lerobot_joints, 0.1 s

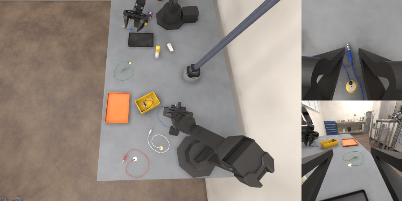R joints 4 3 150 110 76 23, 340 -262 144, 34 94 -6, 94 -34 4, 66. L joints 56 -8 154 73 30 64, 127 201 21, -19 -57 -80, -95 31 0, 24. Camera 316 414 847, -5 -31 -95, -99 11 2
{"right_j1.pos": 4.4, "right_j2.pos": 3.1, "right_j3.pos": 149.9, "right_j4.pos": 110.4, "right_j5.pos": 76.1, "right_j6.pos": 22.9, "right_grip.pos": 100, "left_j1.pos": 55.7, "left_j2.pos": -7.9, "left_j3.pos": 153.9, "left_j4.pos": 72.5, "left_j5.pos": 29.8, "left_j6.pos": 63.7, "left_grip.pos": 36}

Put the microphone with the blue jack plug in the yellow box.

{"right_j1.pos": 4.4, "right_j2.pos": 3.1, "right_j3.pos": 149.9, "right_j4.pos": 110.4, "right_j5.pos": 76.1, "right_j6.pos": 22.9, "right_grip.pos": 100, "left_j1.pos": 55.9, "left_j2.pos": -6.4, "left_j3.pos": 154.4, "left_j4.pos": 76.0, "left_j5.pos": 29.1, "left_j6.pos": 60.2, "left_grip.pos": 36}
